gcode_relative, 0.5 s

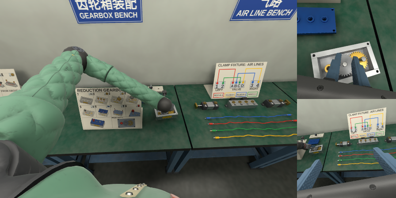R 421 -583 1372, 77 40 -50, 46 -89 1, 110. L 699 52 913, 61 0 -79, -1 -100 0, 23. Base. Head 16 47. Camera 136 18 1591, 65 19 -73, 28 -96 0

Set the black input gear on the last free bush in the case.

T1 G91 G1 X0.1 Y0.4 Z0.2
T2 G91 G1 X63.1 Y49.6 Z60.4 A0.2 B0.0 C-2.2 S23.1
